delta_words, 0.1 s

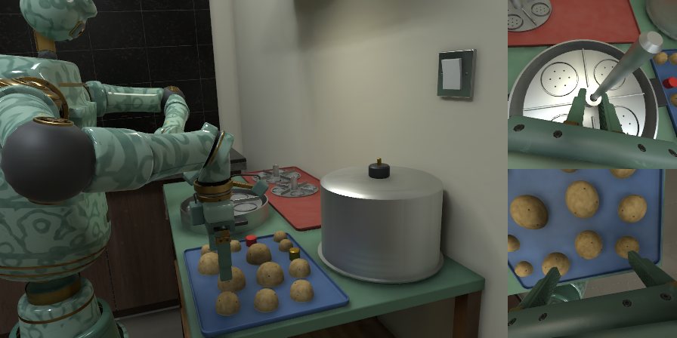R -85 332 664, -1 100 2, 26 2 -97, 110. L -108 327 1047, 64 77 -4, -6 0 -100, 21. Base. Camera 399, -2 24 97, 100 6 0

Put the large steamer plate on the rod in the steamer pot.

R right 4 down 2 away 5 tipnear 1 ccw 1 tipright 1 L down 1 tipaway 0 close 21 B500500500
